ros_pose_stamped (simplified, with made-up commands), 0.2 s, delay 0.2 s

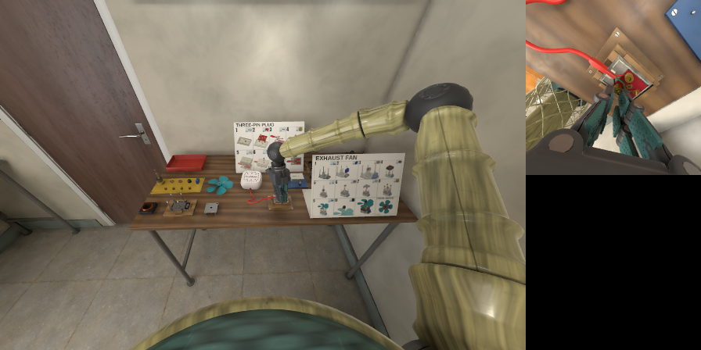R 689 -148 74, -27 -10 -96, 34 -94 1, 10. Camera 134 -8 709, 75 -7 -66, -9 -100 0
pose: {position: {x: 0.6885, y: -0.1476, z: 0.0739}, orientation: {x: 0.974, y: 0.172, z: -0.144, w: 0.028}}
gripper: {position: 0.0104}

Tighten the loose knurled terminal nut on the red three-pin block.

pose: {position: {x: 0.6903, y: -0.1328, z: 0.0720}, orientation: {x: 0.942, y: -0.301, z: -0.139, w: -0.044}}
gripper: {position: 0.0000}
